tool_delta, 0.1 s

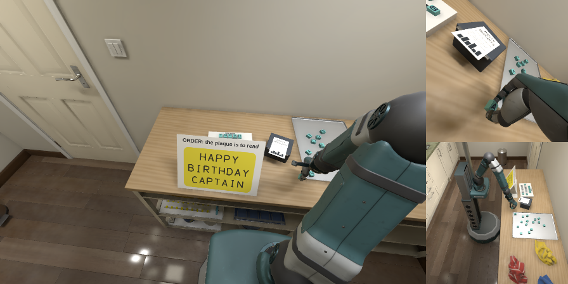R 409 698 377, -3 98 -20, 45 19 87, 10, tips 15 29 124, 15 64 126, 7 44 63. Base. Camera 747, 0 77 64, 100 0 0

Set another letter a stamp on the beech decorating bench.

R566486501501504494490t501511498i501489497m500501500 B500500500
